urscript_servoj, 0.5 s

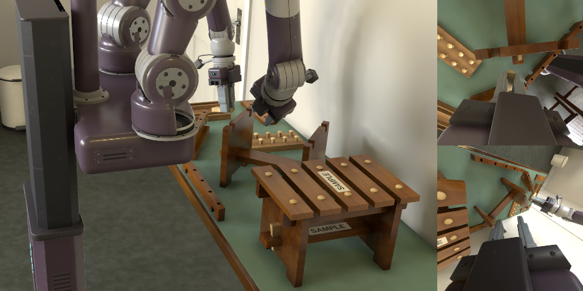R joints 4 13 28 129 90 46 68, 341 -46 319, 16 71 -68, -44 67 60, 32. L joints 30 28 41 88 27 29 -115, 396 322 188, 5 -23 -97, -87 -49 7, 15. Torso joints 838. Base. Camera -237 -1241 842, 33 85 -42, 94 -34 5
servoj([0.0688, 0.2182, 0.4967, 2.2600, 1.5679, 0.8067, 1.1805]) # right
rq_move(168) # right
servoj([0.5157, 0.4974, 0.7174, 1.5402, 0.4799, 0.5027, -2.0045]) # left
rq_move(215) # left
set_torso([0.838])
set_base([0.000, 0.000, 0.0000])

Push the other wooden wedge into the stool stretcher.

servoj([0.1110, 0.2185, 0.4471, 2.3164, 1.5642, 0.8117, 1.4156]) # right
servoj([0.4688, 0.3289, 0.6572, 1.7265, 0.6881, 0.6607, -1.5159]) # left
rq_move(255) # left
set_base([0.000, 0.000, -0.0001])
